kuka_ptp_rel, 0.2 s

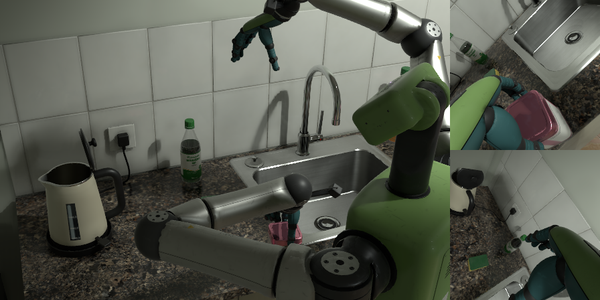R joints 142 35 -104 83 106 -83 39, 544 -157 499, 0 0 -100, 99 13 0, 96, tips 15 -12 123, 21 106 124, 4 106 125, -13 107 122, -28 104 102. L joints 88 19 -93 129 51 -78 76, 363 -72 113, -1 0 -100, -78 62 1, 76, tips 15 -1 124, 24 -92 125, 6 -92 125, -10 -43 56, -22 -42 51. Camera -275 867 989, 58 -65 -49, -74 -67 0

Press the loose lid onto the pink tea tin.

R: PTP_REL {A1 -0.04, A2 0.01, A3 -0.01, A4 -0.05, A5 -0.01, A6 0.02, A7 -0.06}
L: PTP_REL {A1 -0.02, A2 -0.02, A3 0.00, A4 -0.07, A5 0.01, A6 0.02, A7 -0.05}
L: GRIP(76.3)
L: SET_thumb({thumb_x -2.4, thumb_y 28.4, thumb_z 2.1})
L: SET_index({index_x 1.0, index_y -14.3, index_z 0.0})
L: SET_middle({middle_x 0.1, middle_y -13.2, middle_z 1.3})
